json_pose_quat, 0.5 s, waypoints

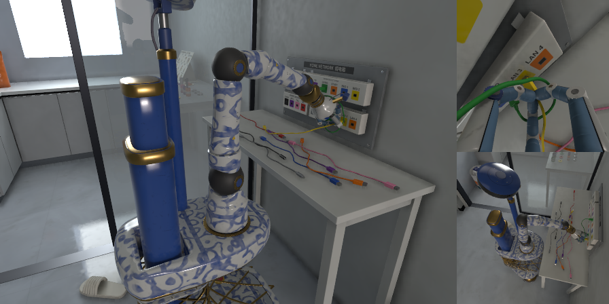R 569 74 114, 76 2 -65, -63 -22 -75, 1, tips 0 -4 129, 8 7 132, -10 5 133. Base. Camera -255 -726 443, 37 84 -39, 91 -41 -1
{"arm": {"position": [0.569, 0.074, 0.114], "rotation": [0.269, -0.712, 0.562, -0.324], "gripper": 0.001, "thumb": [0.000, -0.004, 0.129], "index": [0.008, 0.007, 0.132], "middle": [-0.010, 0.005, 0.133]}, "base": [0.000, 0.000, 0.000]}

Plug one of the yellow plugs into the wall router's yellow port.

{"arm": {"position": [0.584, 0.074, 0.110], "rotation": [0.270, -0.712, 0.561, -0.325], "gripper": 0.000, "thumb": [0.000, -0.001, 0.127], "index": [-0.003, -0.002, 0.124], "middle": [0.004, -0.002, 0.124]}}
